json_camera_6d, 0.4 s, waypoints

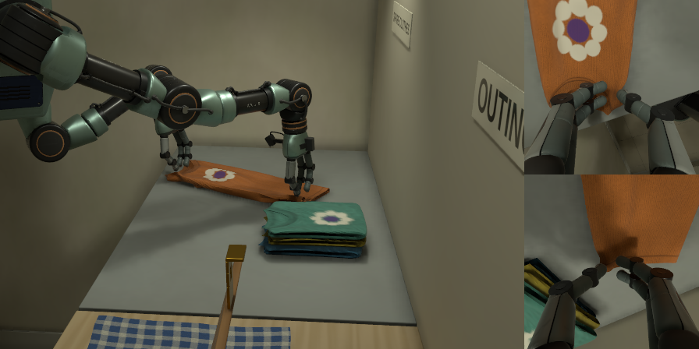R 92 32 1677, 10 92 38, 49 -37 79, 13, tips 0 -16 145, 12 14 146, -12 14 146. L -224 -31 1844, 21 93 30, -49 36 -79, 13, tips 0 16 145, 12 -15 147, -12 -14 146. Base. Camera 628, 2 -95 -33
{"right": {"position": [0.092, 0.032, 1.677], "rotation": [-0.868, -0.106, 0.485, 0.487, -0.374, 0.789], "gripper": 0.013, "thumb": [0.000, -0.016, 0.145], "index": [0.012, 0.014, 0.146], "middle": [-0.012, 0.014, 0.146]}, "left": {"position": [-0.224, -0.031, 1.844], "rotation": [0.848, -0.020, -0.529, -0.488, 0.361, -0.795], "gripper": 0.013, "thumb": [0.000, 0.016, 0.145], "index": [0.012, -0.015, 0.147], "middle": [-0.012, -0.014, 0.146]}, "base": [0.000, 0.000, 0.000]}

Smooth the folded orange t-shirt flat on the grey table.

{"right": {"position": [0.091, 0.049, 1.682], "rotation": [-0.868, -0.106, 0.485, 0.487, -0.375, 0.789], "gripper": 0.013, "thumb": [0.000, -0.016, 0.145], "index": [0.012, 0.014, 0.146], "middle": [-0.012, 0.015, 0.146]}, "left": {"position": [-0.224, -0.014, 1.849], "rotation": [0.848, -0.020, -0.529, -0.488, 0.361, -0.795], "gripper": 0.014, "thumb": [0.000, 0.016, 0.145], "index": [0.012, -0.014, 0.147], "middle": [-0.012, -0.015, 0.147]}, "base": [0.000, 0.000, 0.000]}
